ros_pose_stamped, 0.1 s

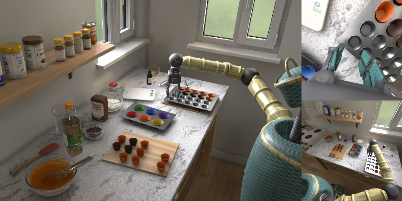R 805 -327 85, 1 0 -100, -80 -60 -1, 52. Base. Camera 18 1096 913, 49 -73 -48, -82 -57 4
pose: {position: {x: 0.8053, y: -0.3268, z: 0.0845}, orientation: {x: -0.894, y: 0.449, z: -0.006, w: 0.002}}
gripper: {position: 0.0519}
base: {forward: 0.0000, left: 0.0000, turn_left: 0.000}

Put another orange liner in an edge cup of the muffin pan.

pose: {position: {x: 0.7890, y: -0.2645, z: 0.0841}, orientation: {x: -0.884, y: 0.468, z: -0.003, w: 0.005}}
base: {forward: 0.0001, left: 0.0000, turn_left: 0.000}
